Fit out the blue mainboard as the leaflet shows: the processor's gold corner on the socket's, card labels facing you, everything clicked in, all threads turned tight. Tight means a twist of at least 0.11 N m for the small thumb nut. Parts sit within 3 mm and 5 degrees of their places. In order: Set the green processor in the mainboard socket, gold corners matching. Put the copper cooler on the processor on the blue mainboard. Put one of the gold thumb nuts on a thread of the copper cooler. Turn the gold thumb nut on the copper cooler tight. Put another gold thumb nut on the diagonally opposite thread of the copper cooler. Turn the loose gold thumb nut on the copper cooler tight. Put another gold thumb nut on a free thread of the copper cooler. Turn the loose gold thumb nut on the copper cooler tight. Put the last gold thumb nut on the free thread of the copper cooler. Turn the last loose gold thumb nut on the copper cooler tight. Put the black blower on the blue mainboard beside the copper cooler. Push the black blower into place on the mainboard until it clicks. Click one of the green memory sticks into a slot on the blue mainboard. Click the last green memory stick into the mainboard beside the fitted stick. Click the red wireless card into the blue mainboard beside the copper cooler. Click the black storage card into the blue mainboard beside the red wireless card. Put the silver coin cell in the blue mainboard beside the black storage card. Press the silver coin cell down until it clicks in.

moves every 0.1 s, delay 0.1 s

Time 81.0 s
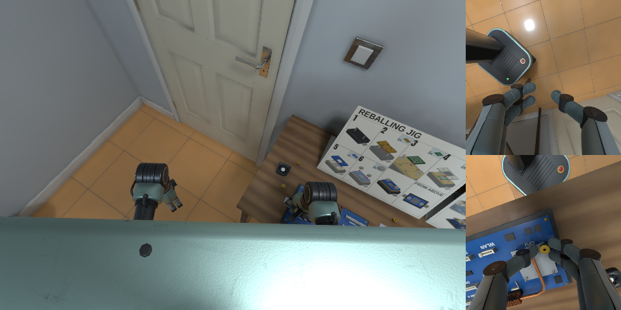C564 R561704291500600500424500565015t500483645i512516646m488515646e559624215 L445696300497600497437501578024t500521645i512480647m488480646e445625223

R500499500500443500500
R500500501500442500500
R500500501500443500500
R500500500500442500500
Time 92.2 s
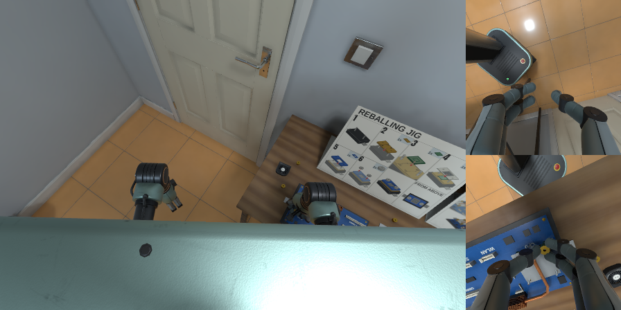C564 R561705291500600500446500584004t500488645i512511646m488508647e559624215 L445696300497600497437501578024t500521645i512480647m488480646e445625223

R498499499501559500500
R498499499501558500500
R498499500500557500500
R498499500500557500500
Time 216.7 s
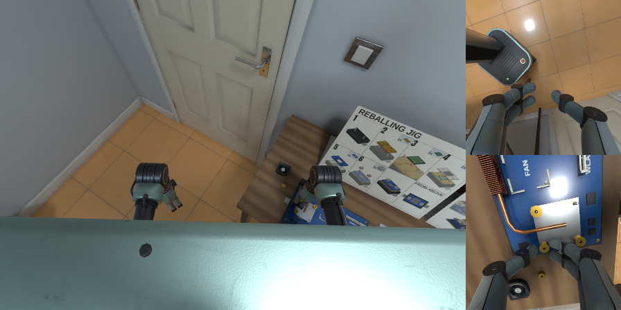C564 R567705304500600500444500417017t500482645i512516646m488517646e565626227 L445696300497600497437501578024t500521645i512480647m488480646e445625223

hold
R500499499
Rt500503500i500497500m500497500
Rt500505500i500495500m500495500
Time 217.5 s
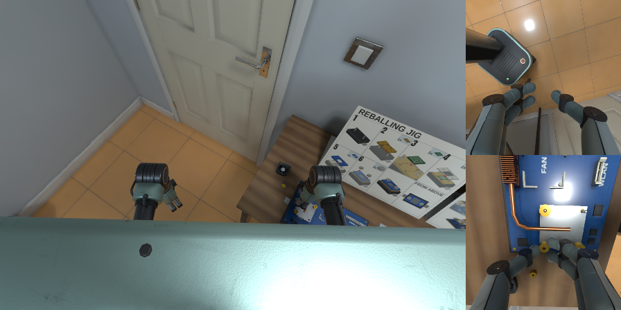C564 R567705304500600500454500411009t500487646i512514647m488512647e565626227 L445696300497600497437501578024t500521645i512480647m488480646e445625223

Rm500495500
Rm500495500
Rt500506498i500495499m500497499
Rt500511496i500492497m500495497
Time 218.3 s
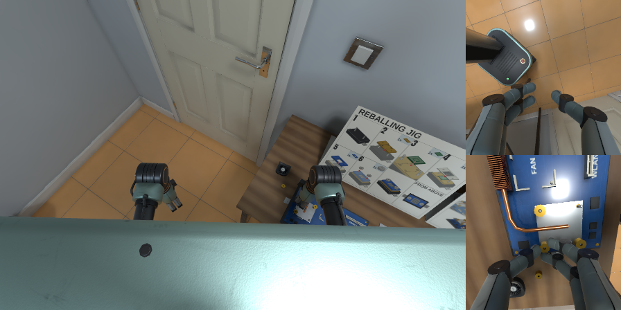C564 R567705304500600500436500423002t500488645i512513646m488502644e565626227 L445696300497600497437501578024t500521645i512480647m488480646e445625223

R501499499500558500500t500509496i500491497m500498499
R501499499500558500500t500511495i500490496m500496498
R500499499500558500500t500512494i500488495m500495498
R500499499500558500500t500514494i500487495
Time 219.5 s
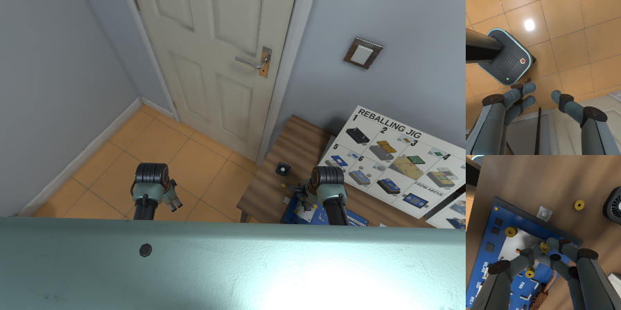C564 R568706303500600499513501599000t500489645i512513646m488498642e566626227 L445696300497600497437501578024t500521645i512480647m488480646e445625224

R500499501500558499500
R500499501500559499500
R500499501501559499500
R500499501501559500500
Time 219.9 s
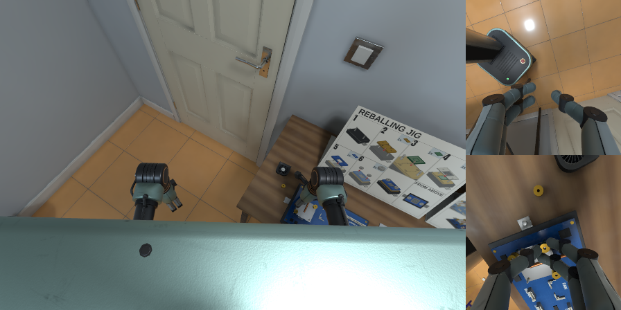C564 R568706302499600499583501555000t500489645i512513646m488498642e566626227 L445696300497600497437501578024t500521645i512480647m488480646e445625224

R501499501501558500500
R501499501500558499500
R501499500500558499500
R501499499500558499500
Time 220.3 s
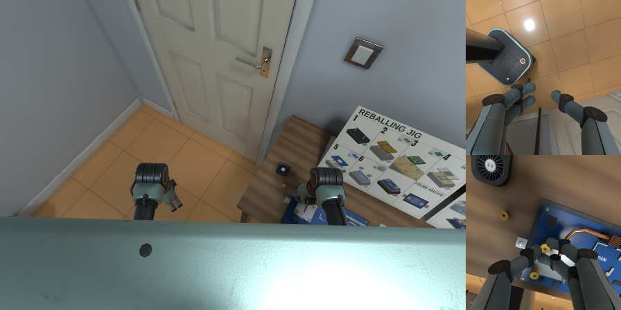C564 R567705303499600500596501473000t500489645i512512646m488497642e566626226 L445697300498600497437501578024t500521645i512480647m488480646e445625223

R501499499500558500500
R501499498500559500500
R500500497499555500500
R500500496499536500500
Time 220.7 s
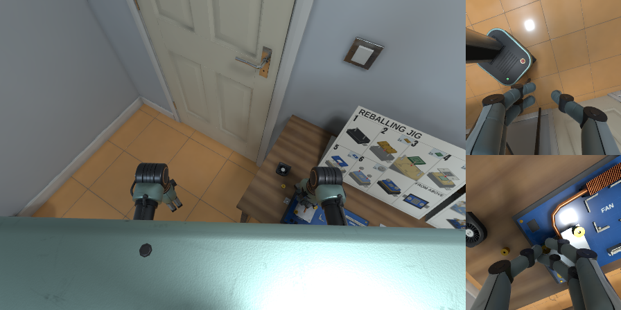C564 R567705303500600501543501410000t500490645i512511646m488497641e565626226 L445696299497600497437501578024t500521645i512480647m488480646e445625223

R499500496500515500500
hold
hold
R499499496t500512494i500490496
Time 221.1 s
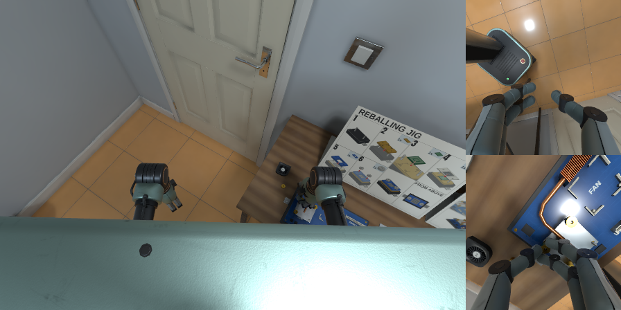C564 R567705304500600501521501402000t500490645i512511646m488496641e565626226 L445696299497600497437501578024t500521645i512480647m488480646e445625223

Rt500505498i500496499
R499497495t500499500i500501500m500501500
R499495495499498500500t500498500i500502500m500503500
R499493496499492500500t500498499i500503499m500504500
R500493498500484500500t500498499i500504500m500505501
R501496499500470500500t500495499i500505500m500513503
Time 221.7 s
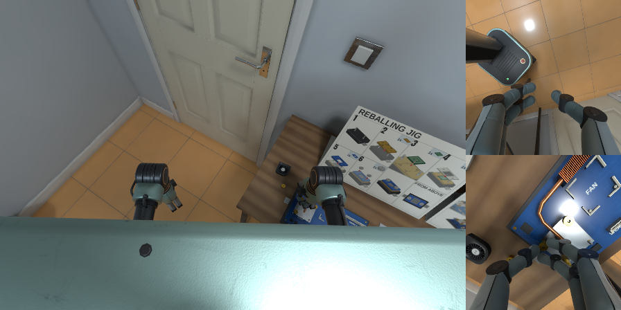C564 R567704303500600500525500403003t500486645i512513646m488498641e565626226 L445696300497600497437501578024t500521645i512480647m488480646e445625223

R501499500500458500500t500496500m500515504
R501500500500452500500t500497501m500513504
R501500499500451500500m500509503
R500501499500449500500i500500501
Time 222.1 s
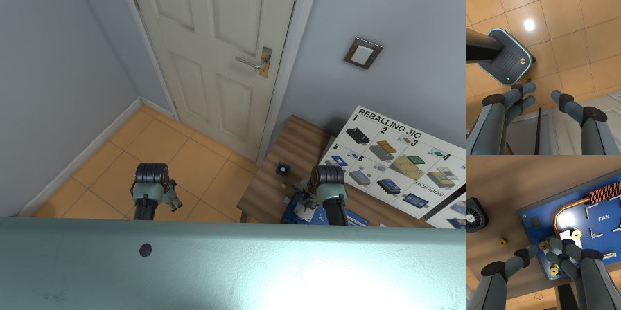C564 R567703303499600500572500431016t500482645i512518646m488512645e566626226 L445696300497600497437501578024t500521645i512480647m488480646e445625223

R500501499501450500500m500503501
R501500499501450500500
R501500498500450500500
R501501499500455500500
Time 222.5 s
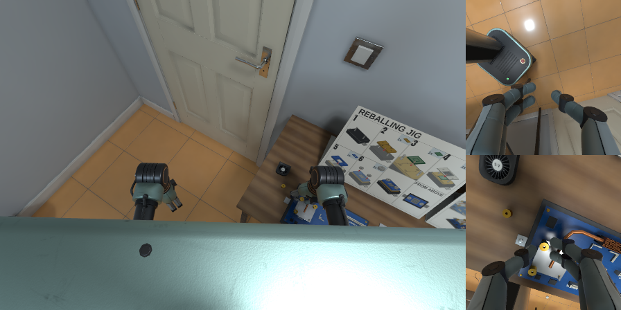C564 R567703303499600500600501499020t500481646i512518647m488517646e566626226 L445696300497600497437501578024t500521645i512480647m488480646e445625223

R500502499500460500500
R500503499500475500500
R500504499500490500500
hold
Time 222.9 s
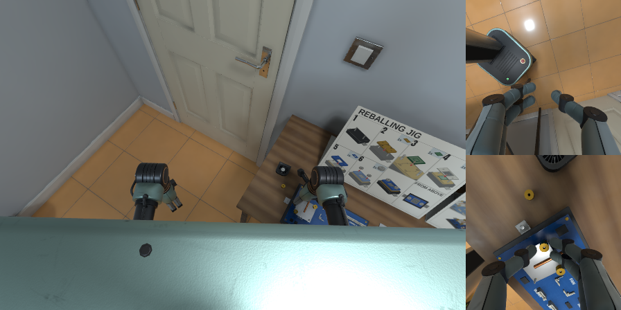C564 R567705303500600499586501551020t500481646i512518647m488517647e566626226 L445696300497600497437501578024t500521645i512480647m488480646e445625223

Rt500504500i500495500m500496500
Rt500505500i500494500m500496500
Rt500505500i500494500m500495500
Rt500505500i500494500m500495500
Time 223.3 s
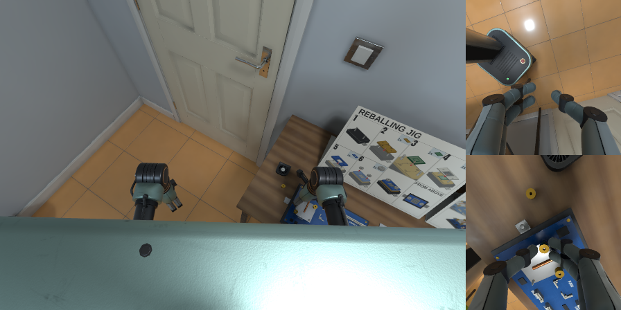C564 R568705303500600499585501553014t500484646i512515647m488515647e566626226 L445696300497600497437501578024t500521645i512480647m488480646e445625223

Rt500503500i500499499m500495500
Rt500500499i500499499m500495500
Rt500500499m500495500
Rm500495500
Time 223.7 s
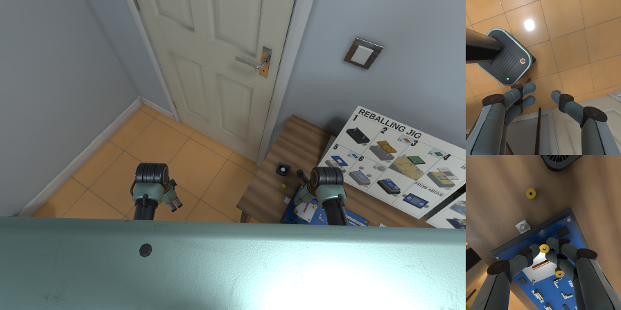C564 R568705303500600499585501553008t500486646i512513647m488509647e566626226 L445696300497600497437501578024t500521645i512480647m488480646e445625223

Rt500505499i500496499m500498499
Rt500512496i500491497m500495497
Rt500517492i500487494m500491494
Rt500517492i500486494m500491495
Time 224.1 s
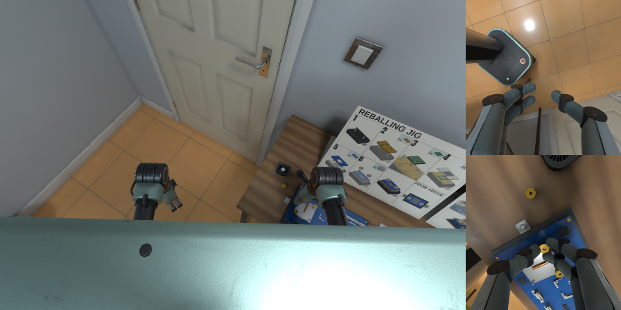C564 R568705303499600499585501553004t500488645i512512647m488505645e566626226 L445696300497600497437501578024t500521645i512480647m488480646e445625223

R500499500500503500500i500485494m500493497
R500499501500519500500m500497500
R501499501501536500500i500484493m500500501
R501499501501545500500t500516492m500501501
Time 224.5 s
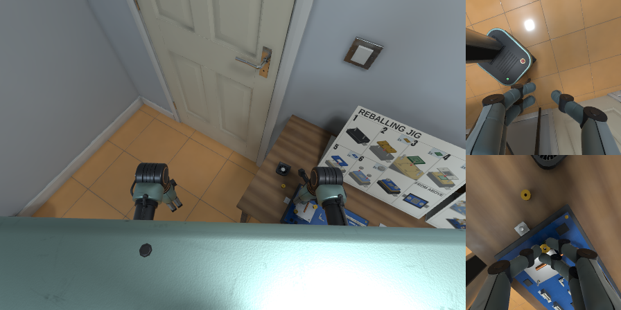C564 R567705303499600499593501536000t500489645i512512647m488499643e566626227 L445696300497600497437501578024t500521645i512480647m488480646e445625223

R502499500500547500500
R502499499500548500500
R502500498500545499500
R502500498500528499500i500488495m500495497
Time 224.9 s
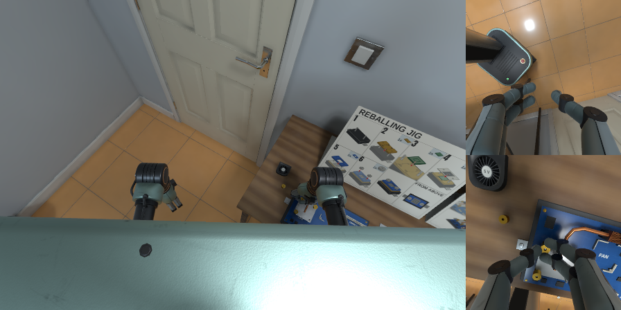C564 R567705303499600501595501469000t500489645i512510646m488501644e566626226 L445697300498600497437501578024t500521645i512480647m488480646e445625223

hold
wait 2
R502499497t500514494i500491496m500496498
R502498497t500505497i500498498m500504501
R502496497t500495500i500506500m500513503
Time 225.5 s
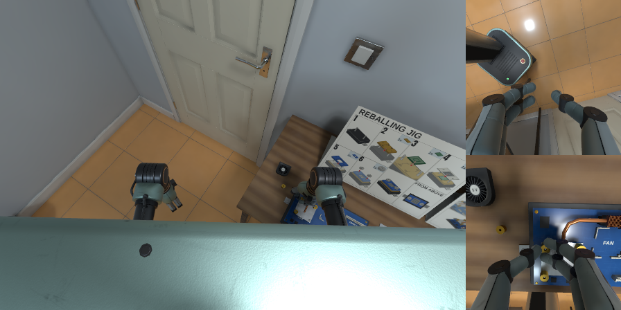C564 R567705303500600501589501454000t500489645i512509646m488502644e566626226 L445697300497600497437501578024t500521645i512480647m488480646e445625223

R502493497t500492501i500509501m500516503
R502487497t500492501i500507500m500519504
R501483498t500495501m500511502
R500480499t500499500i500501500m500503500
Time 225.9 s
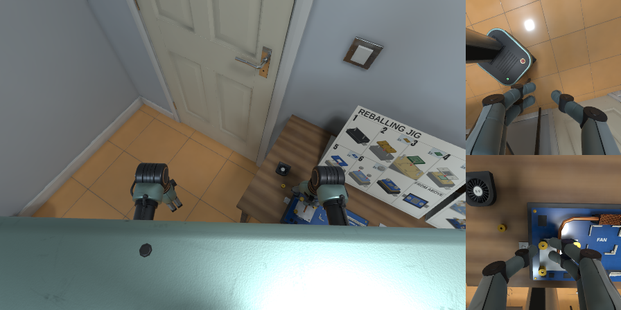C564 R567701303500600501589500454019t500481646i512518647m488517647e566626225 L445696300497600497437501578024t500521645i512480647m488480646e445625223

R499481500
R499488500
R500496499
hold
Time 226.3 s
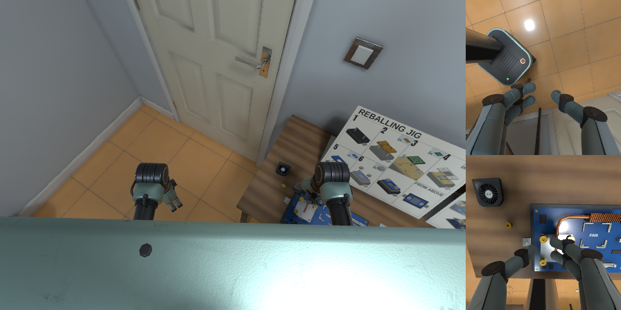C564 R567695303500600501589500454020t500481646i512518647m488519646e566626224 L445696300497600497437501578024t500521645i512480647m488480646e445625223

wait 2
R499499500500495500500t500499500i500501500m500501500
R498499502500487500500
R496499504500476500500
R494499506500465500500
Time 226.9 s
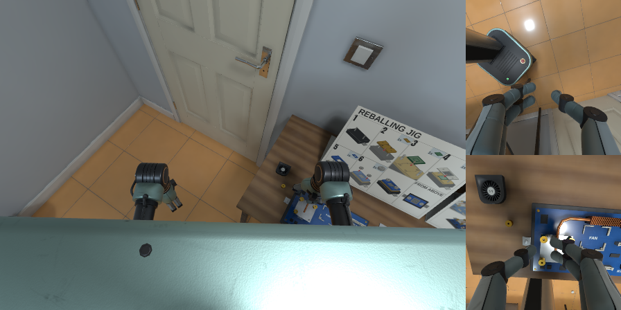C564 R567695303500600500592500462021t500480646i512518647m488519646e566626224 L445696300497600497437501578024t500521645i512480647m488480646e445625223

R492499507500455500500
R491499508500448500500
R491499509500446500500
R491499509500447500500
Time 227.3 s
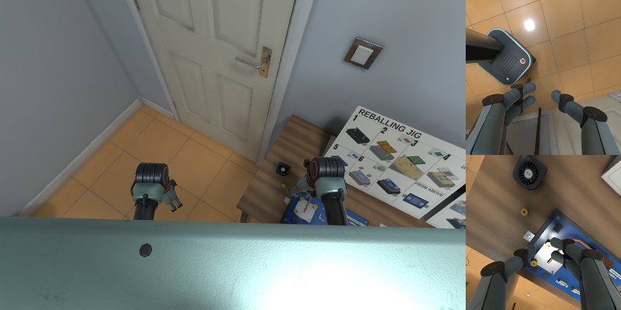C564 R564695307500600500597500524022t500480646i512519647m488519646e563626228 L445696300497600497437501578024t500521645i512480647m488480646e445625223

R491500508500445499500
R491499508500445499500
R491499509500446500500
R492500509500446500500
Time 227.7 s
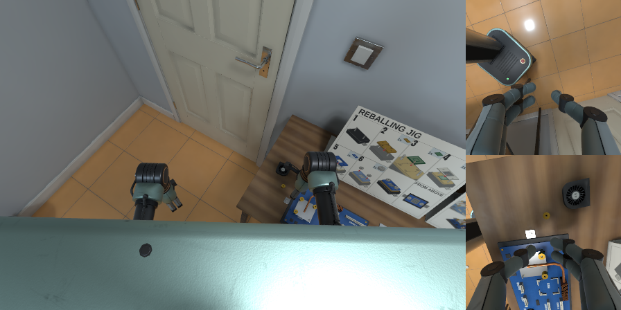C564 R560695310501600500551500586022t500480646i512519647m488519646e558627232 L445696300497600497437501578024t500521645i512480647m488480646e445625223

R493502508500445500500
R493504506500446500500
R493506506500446500500
R494508505500447500500
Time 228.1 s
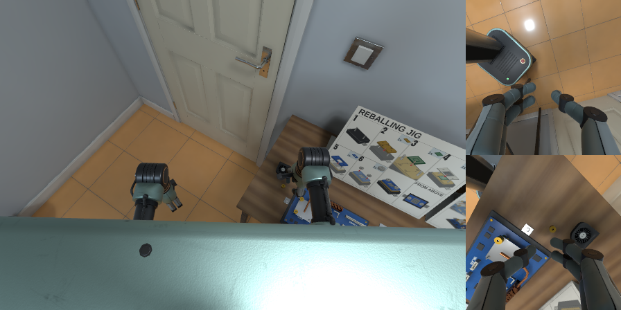C564 R557696314500600500472500596022t500480646i512519647m488519646e555627236 L445696300497600497437501578024t500521645i512480647m488480646e445625223

R495509505500445500500
R495509505500447500500
R495508505500451500500
R496506504500459500500
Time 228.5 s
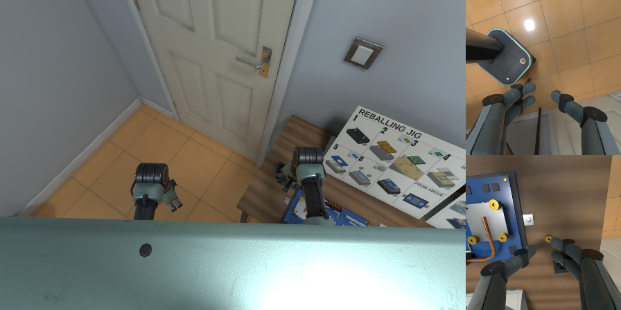C564 R555701317501600500412501547022t500480646i512519647m488519646e553627239 L445696300497600497437501578024t500521645i512480647m488480646e445625223

R497504502500470500500
R498502501500482500500
R499501500501491500500
hold
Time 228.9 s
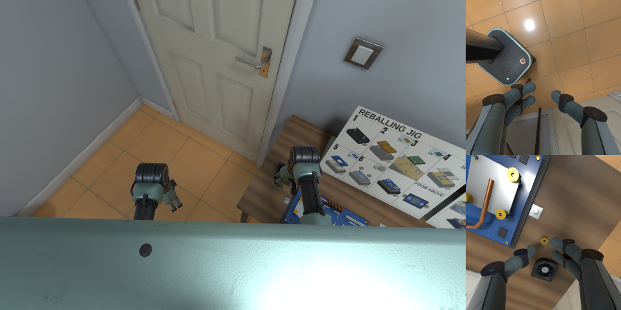C564 R553703318500600500400501503022t500480646i512519647m488519646e552627241 L445696300497600497437501578024t500521645i512480647m488480646e445625223

hold
hold
hold
R500503499
R501508499499500501500
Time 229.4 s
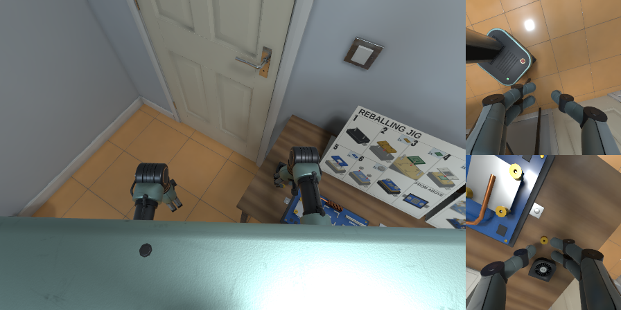C564 R553703319500600501400500501022t500480646i512519647m488519646e552627241 L445696300497600497437501578024t500521645i512480647m488480646e445625223

R501513499
R501516500
R501515499
R500513499
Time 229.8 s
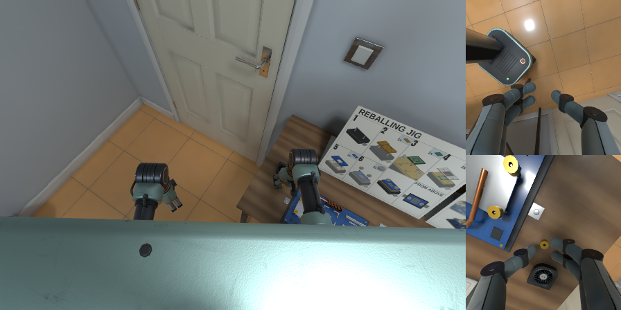C564 R553708319500600499400500501022t500480646i512519647m488519646e554627243 L445696300497600497437501578024t500521645i512480647m488480646e445625223

R500508499
R500504499
hold
hold
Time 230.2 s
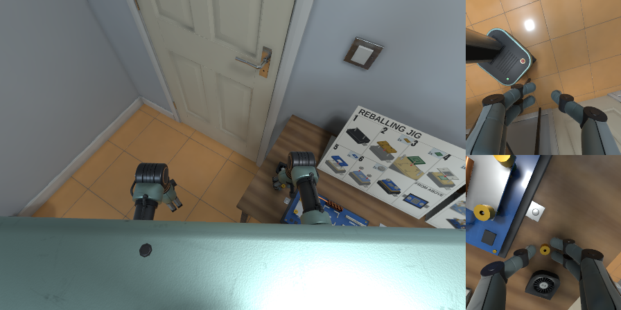C564 R553713319500600500400500501022t500480645i512519647m488519646e554627244 L445696300497600497437501578024t500521645i512480647m488480646e445625223

Rt500504500i500496500m500496500
Rt500505500i500495500
Ri500495500m500495500
Rt500505500i500495500m500495500
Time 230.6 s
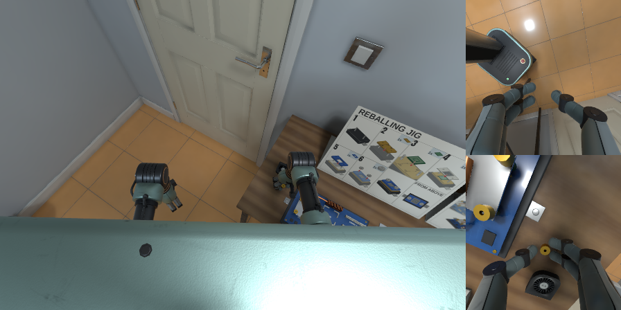C564 R553713319500600500400500501016t500483645i512515647m488516646e554627244 L445697300497600497437501578024t500521645i512480647m488480646e445625223

Rt500505500i500495500m500495500
Rt500505500i500495500m500495500
Rt500505500i500495500m500495500
Rt500501500i500499500m500499500
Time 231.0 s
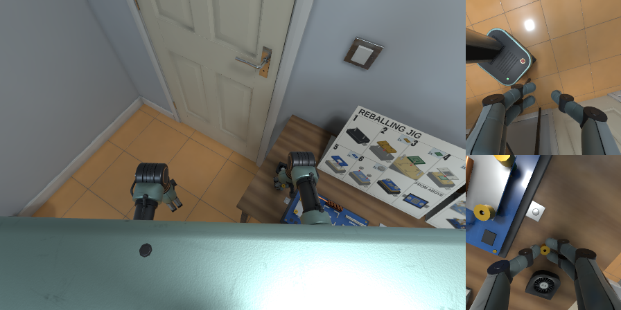C564 R553713319500600500400500501007t500487646i512511647m488512647e554627244 L445696300497600497437501578024t500521645i512480647m488480646e445625223

Rt500505497i500497498m500497498
Rt500508496i500494497m500495497
Rt500510495i500492496m500493497
R500498499t500509496
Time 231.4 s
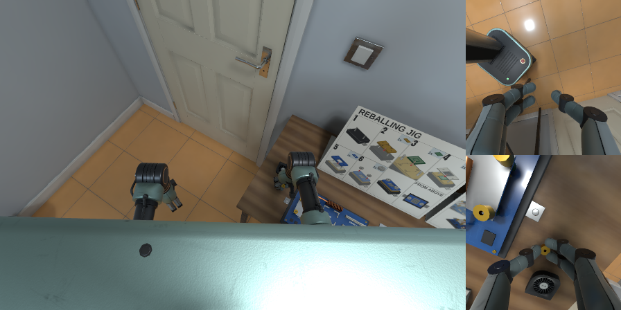C564 R553713319500600500400500501005t500488645i512510646m488511646e554627244 L445697300497600497437501578024t500521645i512480647m488480646e445625223

R500494499i500493497
R500485499
R500478499
R500479499
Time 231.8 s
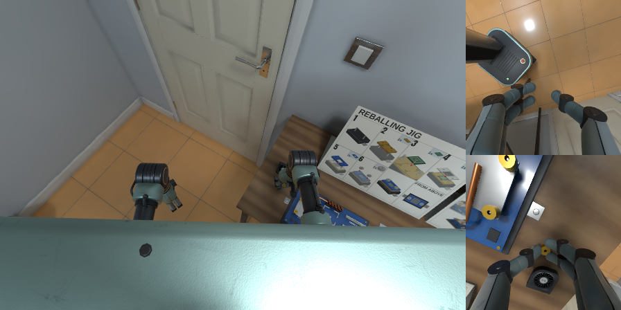C564 R553709318500600500400500501004t500489645i512510646m488511646e554627243 L445696300497600497437501578024t500521645i512480647m488480646e445625223

R500483500
R500490499
R500496499
hold
